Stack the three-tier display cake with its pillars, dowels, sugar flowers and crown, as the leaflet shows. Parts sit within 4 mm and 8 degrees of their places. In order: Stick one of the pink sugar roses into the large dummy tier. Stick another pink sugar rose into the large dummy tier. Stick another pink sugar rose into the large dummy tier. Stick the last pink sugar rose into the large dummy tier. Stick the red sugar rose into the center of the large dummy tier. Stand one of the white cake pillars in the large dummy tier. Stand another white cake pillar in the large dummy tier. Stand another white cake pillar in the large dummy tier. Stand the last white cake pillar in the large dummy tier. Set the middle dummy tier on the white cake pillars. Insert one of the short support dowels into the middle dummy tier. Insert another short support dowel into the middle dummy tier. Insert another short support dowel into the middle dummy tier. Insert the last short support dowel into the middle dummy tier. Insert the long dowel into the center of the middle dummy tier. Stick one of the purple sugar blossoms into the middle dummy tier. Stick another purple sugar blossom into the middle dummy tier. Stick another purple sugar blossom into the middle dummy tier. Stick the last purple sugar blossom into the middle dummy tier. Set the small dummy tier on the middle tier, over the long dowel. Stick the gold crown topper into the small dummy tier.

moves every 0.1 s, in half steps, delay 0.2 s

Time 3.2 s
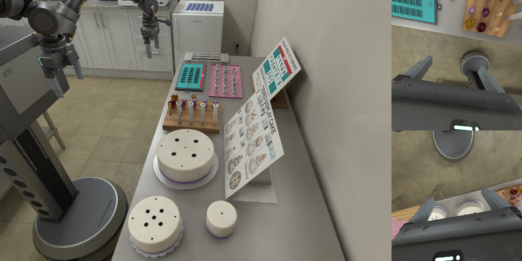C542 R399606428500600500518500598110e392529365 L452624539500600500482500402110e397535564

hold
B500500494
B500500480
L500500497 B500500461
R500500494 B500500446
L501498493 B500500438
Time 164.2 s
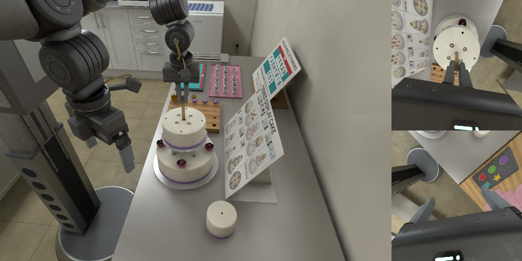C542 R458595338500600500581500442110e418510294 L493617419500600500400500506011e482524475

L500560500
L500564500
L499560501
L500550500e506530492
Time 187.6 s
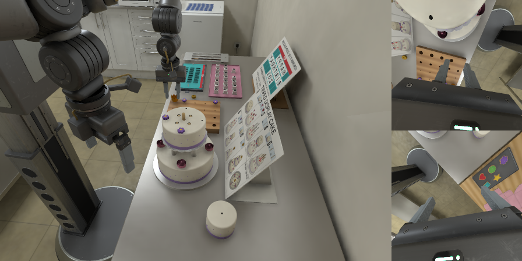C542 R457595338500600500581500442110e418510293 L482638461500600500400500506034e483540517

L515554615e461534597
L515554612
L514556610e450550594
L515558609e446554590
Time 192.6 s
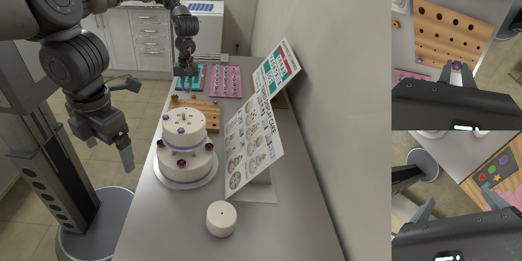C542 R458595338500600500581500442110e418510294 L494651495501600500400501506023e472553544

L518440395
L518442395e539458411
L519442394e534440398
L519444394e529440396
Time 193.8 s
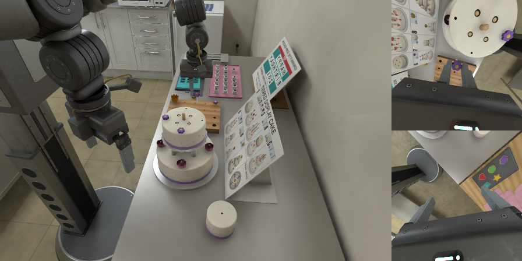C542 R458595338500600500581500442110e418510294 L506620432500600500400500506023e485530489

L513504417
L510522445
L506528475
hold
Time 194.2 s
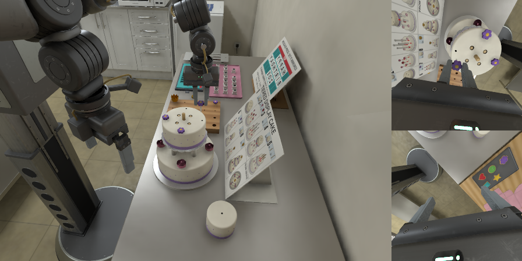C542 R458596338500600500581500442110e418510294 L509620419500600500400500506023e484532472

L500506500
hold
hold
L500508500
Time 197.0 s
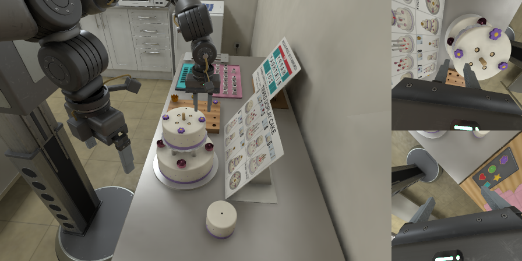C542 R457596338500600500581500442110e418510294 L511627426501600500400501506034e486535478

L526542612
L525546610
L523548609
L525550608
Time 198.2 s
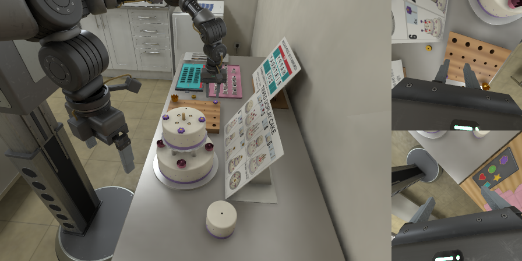C542 R458596338500600500581500442110e418510294 L525656489500600500400500506034e484552520

L522566599
L522566596
L522568593e491564511
L521570584
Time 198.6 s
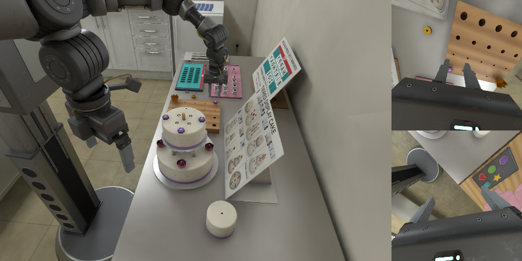C542 R458595338500600500581500442110e418510294 L529667506500600500400500506034e481562525

L514564562
L510552538
L504530516
hold
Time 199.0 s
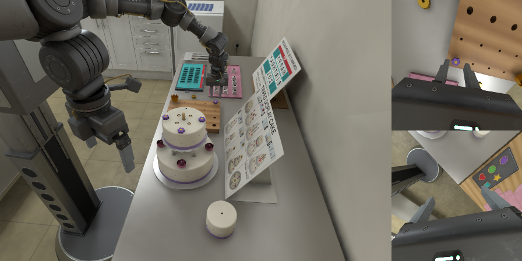C542 R458595338500600500581500442110e418510294 L532679518500600499400500506034e480573524

hold
hold
hold
L500510500
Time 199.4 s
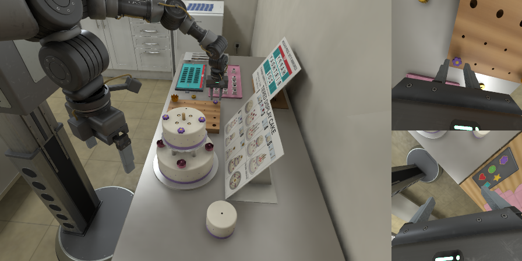C542 R458595338500600500581500442110e418510294 L532680519500600500400500506034e480575524

L500520500
L499528499
L499526499
hold
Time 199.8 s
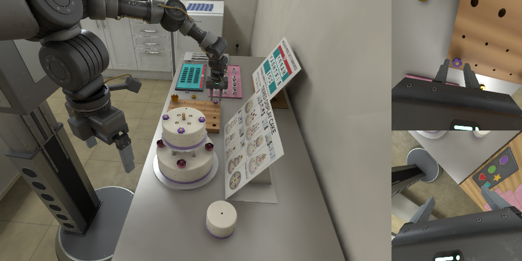C542 R458595338500600500581500442110e418510294 L532683519500600500400500506034e480577522

L500506500
hold
hold
hold
L500500500500500500497
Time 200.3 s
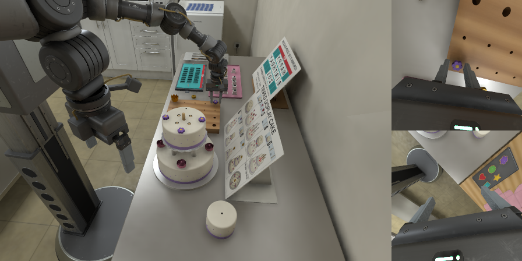C542 R458595338500600500581500442110e418510294 L532685519500600500400500506034e480579521

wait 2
L499500499500500500497
hold
L500500500500500500497
hold
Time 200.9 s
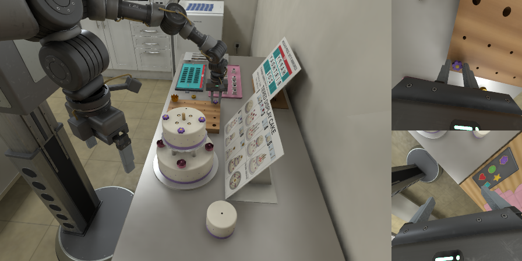C542 R458595338500600500581500442110e418510294 L532685519500600500400500506029e480579521

L500500500500500500497
hold
L500500500500500500497
hold
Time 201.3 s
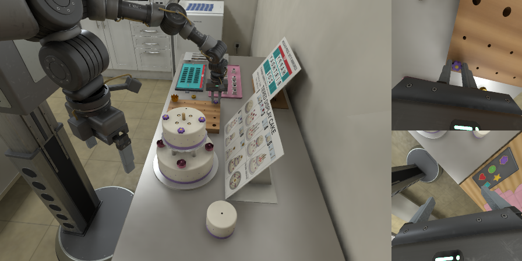C542 R458595338500600500581500442110e418510294 L532685519500600500400500506024e480579521

hold
L499488499500500500497
L497470500
L499448499
L497434497
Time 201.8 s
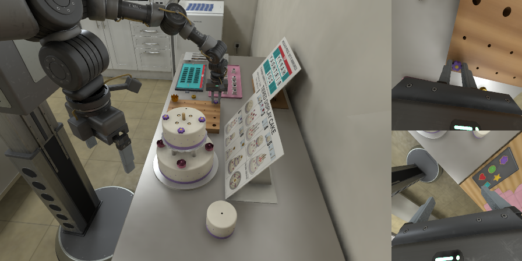C542 R458595338500600500581500442110e418510294 L532684519500600500400500506023e480577522

L492424480
L480418457
L469416432
L462420419
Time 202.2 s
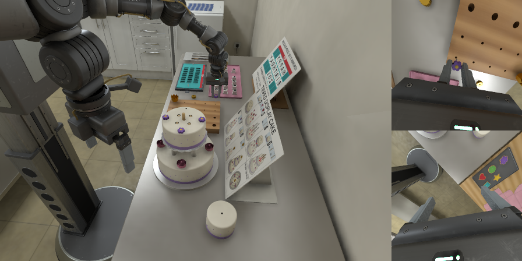C542 R458595338500600500581500442110e418510294 L531672517501600500400501506023e479567529

L458422412e504444504
L457426408
L457430405500500503500
L455434404
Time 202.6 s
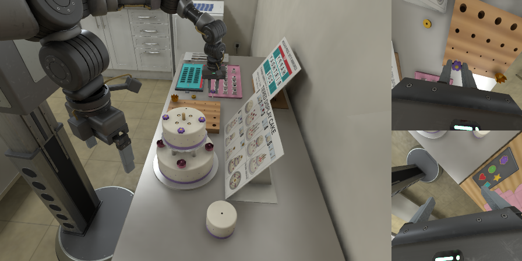C542 R458595338500600500581500442110e418510294 L523655499501600500400501506023e479556531

L454434402
L455434401
L455436401e516458451
L454438399e516444439
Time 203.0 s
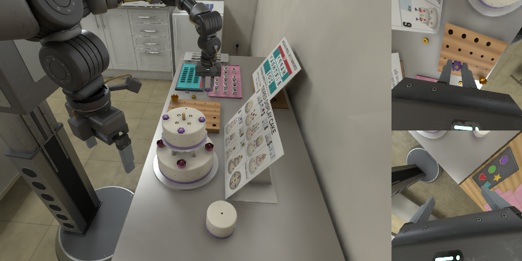C542 R458595338500600500581500442110e418510294 L516644484500600500400500506023e481550526

L452440401e515440429
L452440398e512438424
L452444398e508438419
L451446396
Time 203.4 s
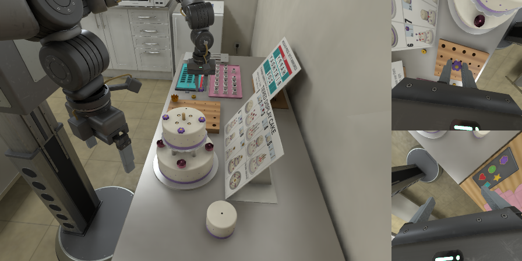C542 R458595338500600500581500442110e418510294 L508633465500600500400500506023e484539514

L452452398
L455460401
L462478416
L472502443
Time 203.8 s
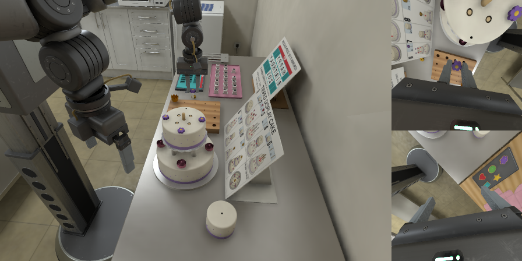C542 R458595338500600500581500442110e418510294 L499623446500600500400500506023e485531499

L485514470
L494512489
hold
hold
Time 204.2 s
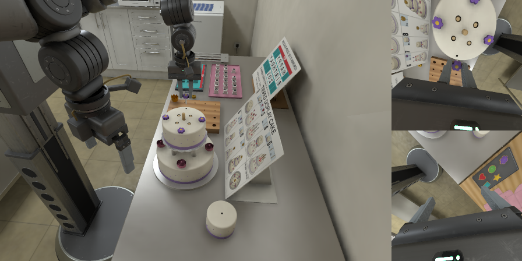C542 R458596338500600500581500442110e418510294 L495623436500600500400500506023e486532492

hold
L500508500
L500516500
L500522503
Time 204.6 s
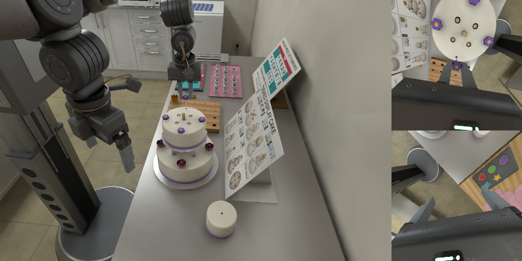C542 R458595338500600500581500442110e418510294 L495623436500600500400500506023e486532492

L499522501
L499528501
L500534500
L500538500e504520496
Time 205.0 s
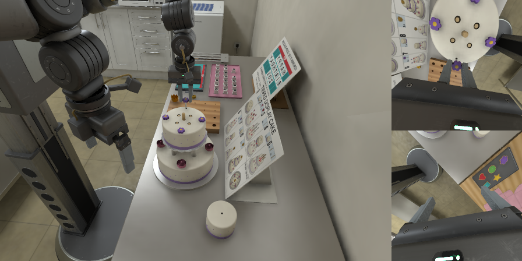C542 R458595338500600500581500442110e418510294 L495627436500600500400500506023e487536492

L500536500
L500524500
hold
hold
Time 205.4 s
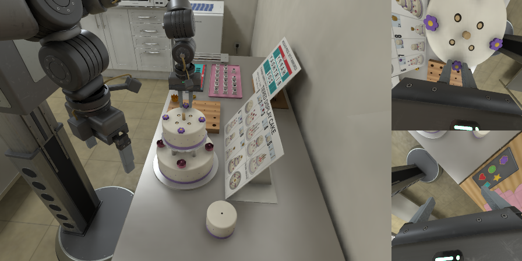C542 R458595338500600500581500442110e418510294 L495634436500600500400500506023e487539491

hold
L500498500500500500530
L500500500
hold
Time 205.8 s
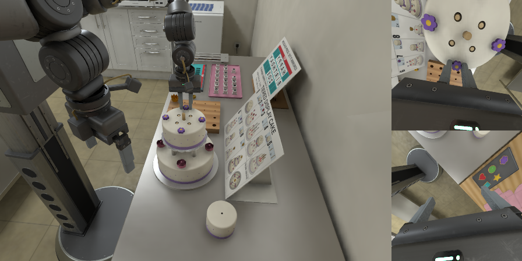C542 R458595338500600500581500442110e418510294 L495634436500600500400500506027e487540491

hold
R500500500 L499496501
R504504501501506499500 L499478501
R514514503504514496500 L500460503
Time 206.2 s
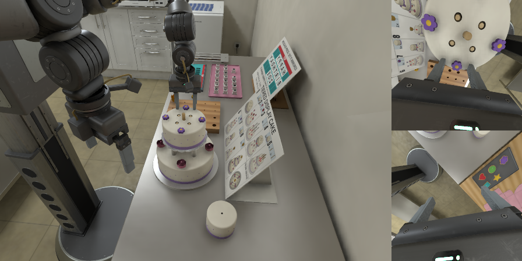C542 R458595338500600500581500442110e418510294 L495634436500600500400500506053e487540491

R535538507507524493500 L496456516
R558562513510528490500 L493466535
R575582516510528490500 L485492571
R585588517509526492500 L482516599
